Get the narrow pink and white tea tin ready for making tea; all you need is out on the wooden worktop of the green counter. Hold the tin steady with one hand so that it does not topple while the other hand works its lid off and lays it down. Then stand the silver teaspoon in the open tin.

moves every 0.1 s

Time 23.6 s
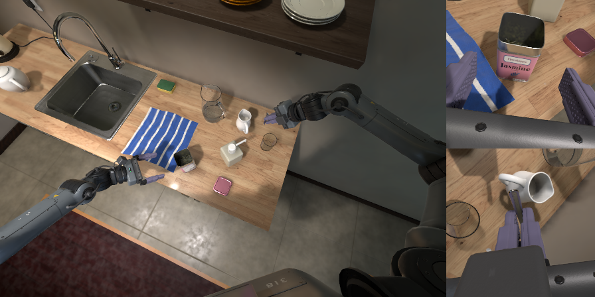C569 R545662343451582528450447568007e630596271 L432684300580547538543500410094e374593217

R450489483488511507500
R449491483488510507500
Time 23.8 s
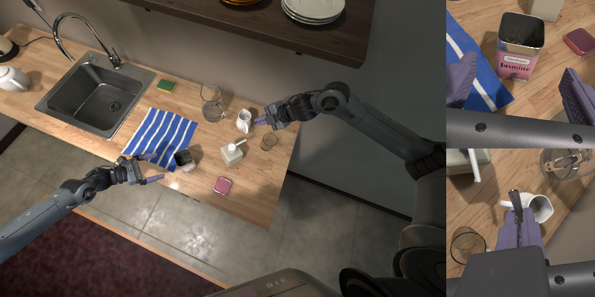C569 R534660339448582525459451577007e626599274 L432684300580547538543500410094e374593217

R449493483488509506500
R449495483489509505500
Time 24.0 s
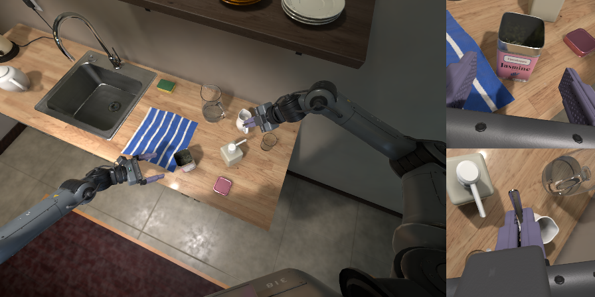C569 R522658336446582521467457584007e620603278 L432684300580547538543500410094e374593217

R449497483489509505500
R449498483490509505500
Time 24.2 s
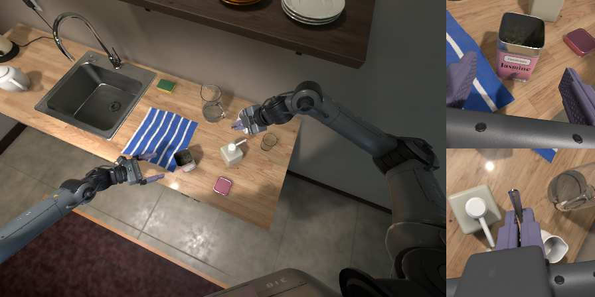C569 R511658332444581518474463589007e612606281 L432684300580547538543500410094e374593217

R450499483490509504500
R450501483490508504500
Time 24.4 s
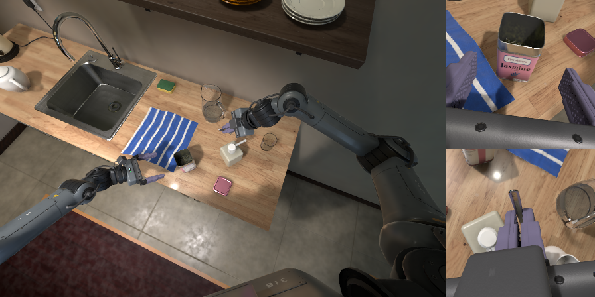C569 R500657328443581516482469593007e605610284 L432684300580547538543500410094e374593217

R449502483490508504500
R449503483490508503500
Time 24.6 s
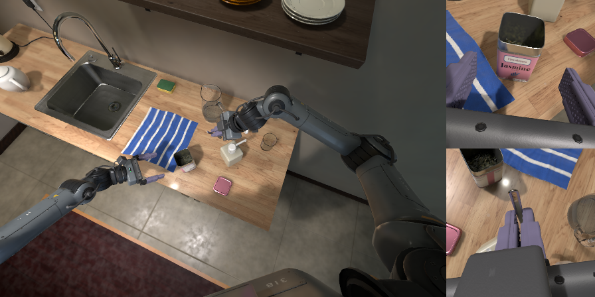C569 R489658324441580513488476596007e596613286 L432684300580547538543500410094e374593217

R450504483491507503500
R450505483491507503500
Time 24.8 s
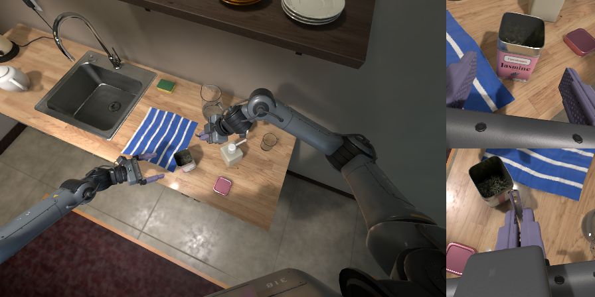C569 R477659321440579510494483598007e587616287 L432684300580547538543500410094e374593217

R450505483491507503500
R451505484492507503500
